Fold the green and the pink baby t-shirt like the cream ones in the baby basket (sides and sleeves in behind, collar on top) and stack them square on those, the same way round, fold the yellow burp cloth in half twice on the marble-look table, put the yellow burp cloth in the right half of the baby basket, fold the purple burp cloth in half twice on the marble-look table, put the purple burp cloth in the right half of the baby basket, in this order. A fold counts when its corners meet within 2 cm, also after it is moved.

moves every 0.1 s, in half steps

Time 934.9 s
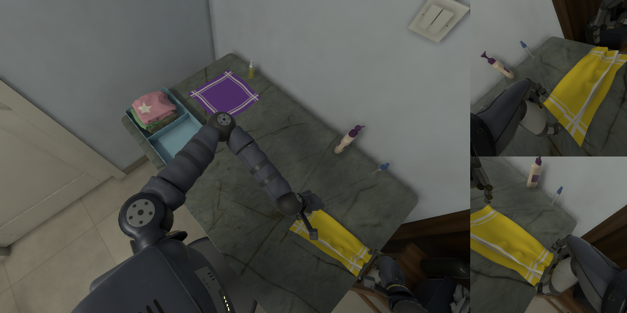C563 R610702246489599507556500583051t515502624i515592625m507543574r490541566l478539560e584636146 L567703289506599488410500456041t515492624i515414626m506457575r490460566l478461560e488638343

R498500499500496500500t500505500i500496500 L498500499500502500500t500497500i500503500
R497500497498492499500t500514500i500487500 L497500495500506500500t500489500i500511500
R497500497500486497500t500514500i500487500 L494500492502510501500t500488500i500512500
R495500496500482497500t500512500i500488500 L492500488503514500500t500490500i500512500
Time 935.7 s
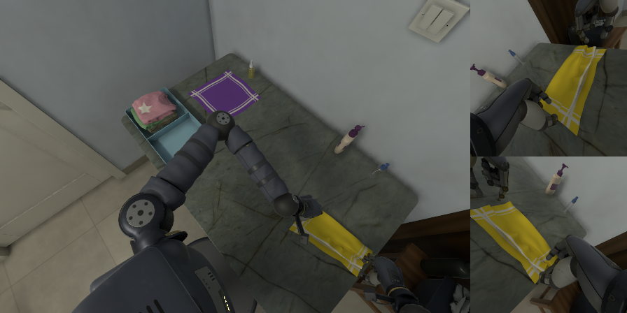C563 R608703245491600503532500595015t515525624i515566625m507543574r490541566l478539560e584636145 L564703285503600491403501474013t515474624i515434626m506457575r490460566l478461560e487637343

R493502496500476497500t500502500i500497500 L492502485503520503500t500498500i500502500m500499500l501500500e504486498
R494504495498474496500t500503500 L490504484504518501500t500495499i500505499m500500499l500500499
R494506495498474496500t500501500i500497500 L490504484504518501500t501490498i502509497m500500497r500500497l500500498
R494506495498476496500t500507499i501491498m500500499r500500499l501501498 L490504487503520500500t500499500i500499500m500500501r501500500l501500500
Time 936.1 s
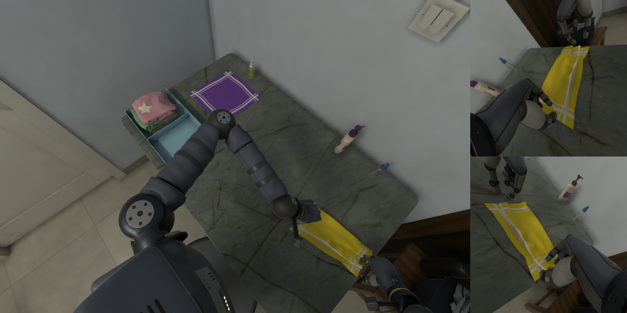C563 R607704243494600501514500599011t515528624i515564625m507543574r490541566l478539560e584637145 L562704281501600494401500489002t516467623i516442624m506456572r490460565l478461558e488635343

R494506495498476496500t500502500i500498500m500500501r500499500l501500500 L492506488503518500500m500500501r500500501l500500501
R493508496501476496500i500503500 L492508488504518501500l500500501
R494514495501476496500t500498501r500500501l500500501 L490512487504518501500
R495518493500476494500e502502507 L490516487504516501500t500501500
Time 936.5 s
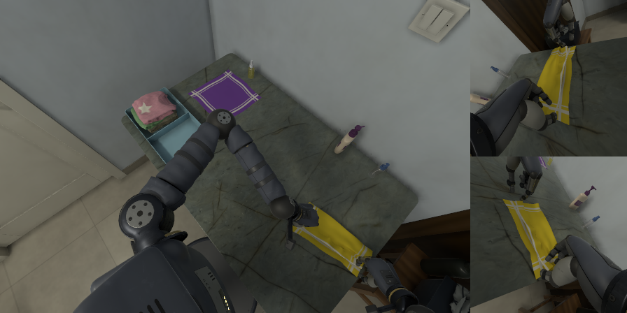C563 R605706242497600500495500600010t515529624i515564625m507543575r490540566l479539560e584639146 L560706279500600497400500503009t515470624i516436625m506456574r490460566l478461560e488635343

R494518495500478494500t500499500 L492518488504514501500
R495516496500480497500 L494516492503512500500
R497512497500486497500 L495512493503508500500
R498508499501490498500 L498508496501506498500
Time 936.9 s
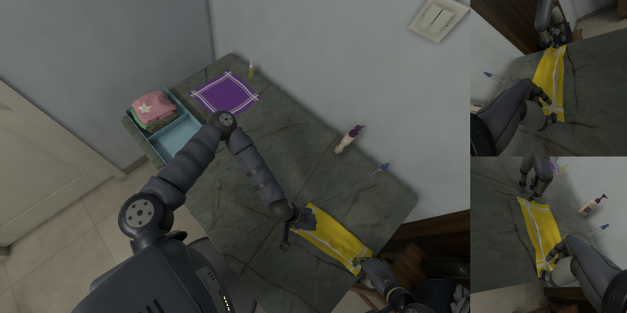C563 R605709242500600500482500598010t515529624i515565625m507543575r490540566l479539560e585640147 L559709277500600500401500511009t515471624i516436625m506456574r490460566l478461560e489636342

hold
L498502499500502500500
hold
hold
R498502499 L500502500
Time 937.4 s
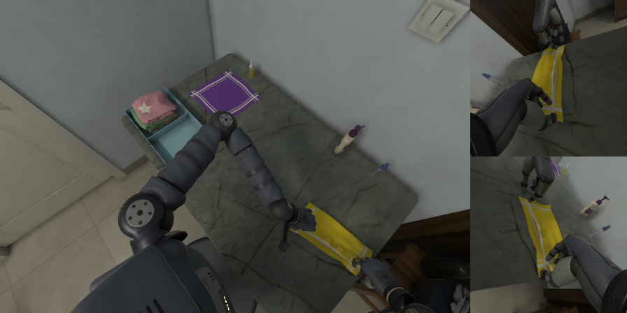C563 R605710241500600500480500598011t515529624i515565625m507543575r490540566l479539560e585641147 L559710277500600500401500512009t515471624i516436625m506456574r490460566l478461560e489636342

hold
R498506499498500499500 L500506500
R497508500 L500508500
R497508500 L500508500
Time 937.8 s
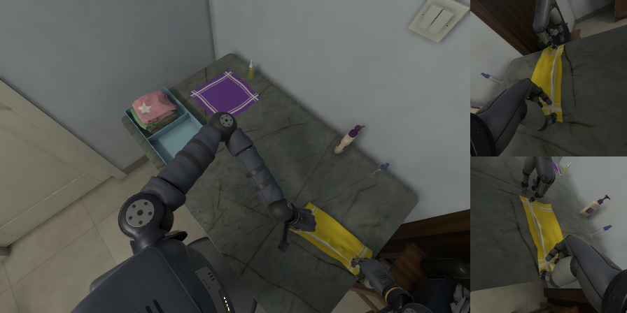C563 R604711241500600500480500598011t515529624i515565625m507543575r490540566l479539560e585641147 L559711277500600500401500512009t515471624i516436625m506456574r490460566l478461560e489637342

R500510500 L500508500500498500500
R500510500 L500508500
R500510500 L500508500
R502510501 L498508499
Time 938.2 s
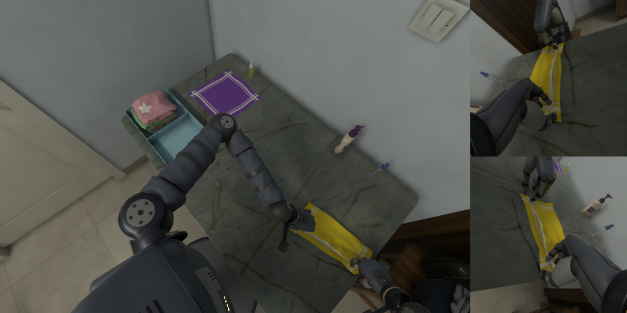C563 R604713241500600500480500598011t515529624i515565625m507543575r490540566l479539560e585642148 L559713277500600500401500511009t515471624i516436625m506456574r490460566l478461560e489638342

R503508503 L498508499
R505504504 L500506500
R505502504 L500504500
R505502504 L500502500
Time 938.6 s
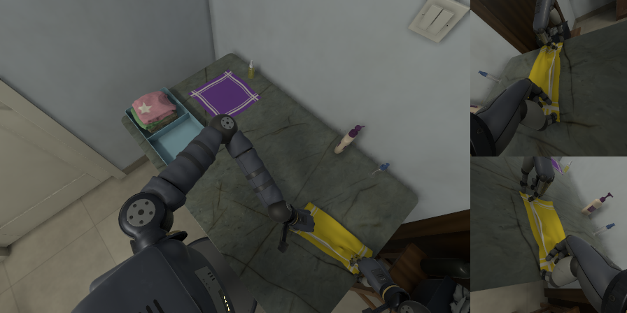C563 R605714242500600500480500598011t515529624i515565625m507543575r490540566l479539560e585643149 L559714277500600500401500511009t515471624i516436625m506456574r490460566l478461560e489640342

L500502500
R500500503
hold
hold
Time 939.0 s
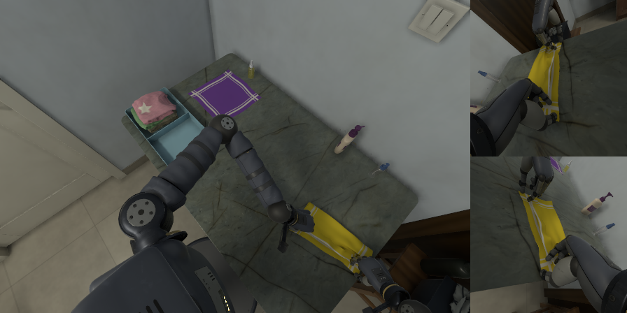C563 R605715243500600500480500598011t515529624i515565625m507543575r490540566l479539560e585643149 L559715277500600500401500511009t515471624i516436625m506456574r490460566l478461560e489640342

hold
R500500500 L500500500
R500502500 L500502500
R500504500 L500504500
R500504500 L500504500
R500504500 Li499499500
R500506500
Ri499500501 L500506500i499498500
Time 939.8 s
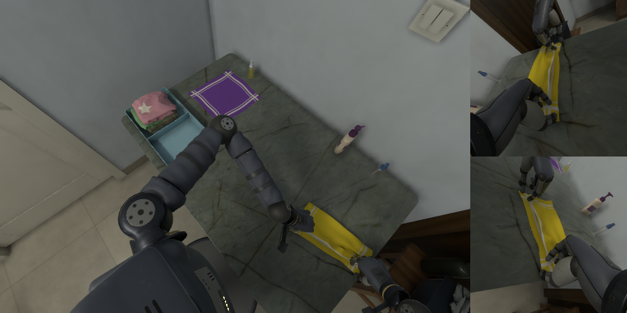C563 R605715243501600500480500598011t515529624i516564625m507543575r490540566l479539560e585643150 L559715277500600500401500511009t515471624i515436625m506456574r490460566l478461560e489640342

L500506500502500501500t500501501
hold
R501506498i499502500
L499506502500500500500
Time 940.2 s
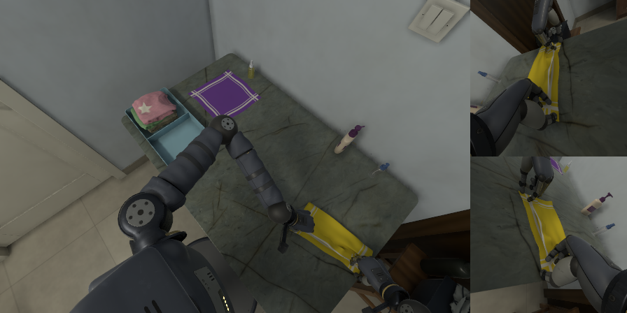C563 R605715243500600500480500598010t515529624i515564625m507543575r490540566l479539560e585643150 L559715276500600500401500512009t515470624i515435625m506456574r490460566l478461560e490640342

Li500498501
Ri499502500
hold
Rt500505500i500496500 Lt500495500i500505500
hold
Lt500494500i500506500
